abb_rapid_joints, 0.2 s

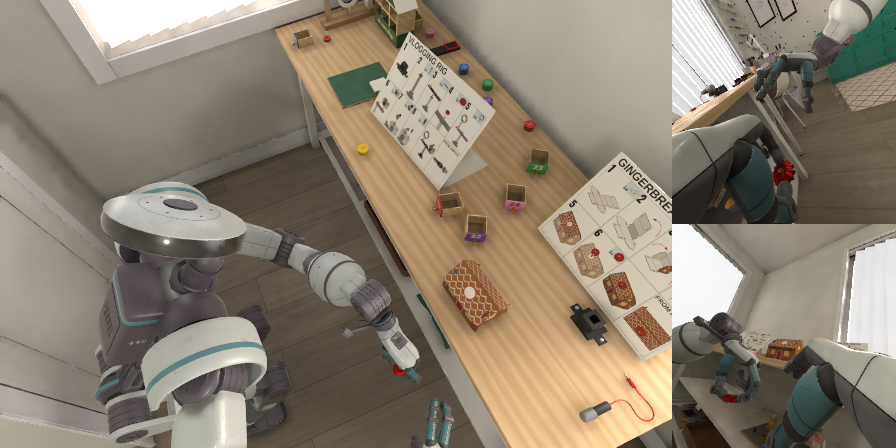R joints -38 72 40 110 15 49 61, 505 -445 685, 40 70 -59, 58 30 76, 114, tips 22 -9 153, 30 125 155, 6 125 154. L joints 69 6 -58 114 35 -75 5, 523 -287 627, -3 -17 -98, -36 92 -15, 19, tips 24 -31 133, 26 -83 136, 9 -56 79. Torso joints 221. Base. Camera 329 -528 1915, 15 50 -85, 90 -42 -9
T_ROB_R: MoveAbsJ [-37.9,72.5,40.3,109.6,15.4,48.5,60.9], vmax, fine, tool0;
T_ROB_R: g_MoveTo 114.3;
T_ROB_R: Set_thumb [21.6,-9.4,153.2];
T_ROB_R: Set_index [29.7,125.2,155.0];
T_ROB_R: Set_middle [5.7,125.4,154.4];
T_ROB_L: MoveAbsJ [69.1,6.3,-57.9,114.0,35.2,-75.3,5.1], vmax, fine, tool0;
T_ROB_L: g_MoveTo 18.7;
T_ROB_L: Set_thumb [24.2,-30.6,133.5];
T_ROB_L: Set_index [26.1,-83.2,135.6];
T_ROB_L: Set_middle [8.6,-56.1,78.7];
Set_torso [221.2];
Set_base [0.0,0.0,0.0];

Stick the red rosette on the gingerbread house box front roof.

T_ROB_R: MoveAbsJ [-38.5,73.8,46.5,111.4,13.7,46.3,68.0], vmax, fine, tool0;
T_ROB_R: g_MoveTo 114.1;
T_ROB_R: Set_thumb [21.8,-9.3,153.2];
T_ROB_R: Set_index [29.7,125.3,155.0];
T_ROB_R: Set_middle [5.7,124.7,154.6];
T_ROB_L: MoveAbsJ [70.9,5.5,-55.9,117.0,32.7,-78.0,8.3], vmax, fine, tool0;
T_ROB_L: g_MoveTo 3.1;
T_ROB_L: Set_thumb [23.8,-36.5,130.4];
T_ROB_L: Set_index [27.6,-73.0,131.5];
T_ROB_L: Set_middle [8.6,-56.2,78.7];
